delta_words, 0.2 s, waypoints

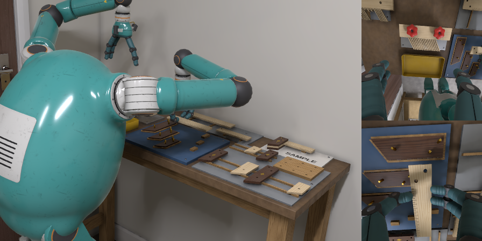R 33 589 1635, 1 100 2, 62 -2 78, 31, tips 0 -25 130, 12 23 131, -12 23 131. L -210 403 1793, 0 100 0, 79 0 -61, 126, tips 0 75 145, 12 -74 147, -12 -74 147. Base. Camera 640, 2 34 94, 100 -5 0

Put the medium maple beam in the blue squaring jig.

R left 8 down 16 near 36 tipaway 0 close 15t500509496i500493497m500494498 L right 0 tipaway 0
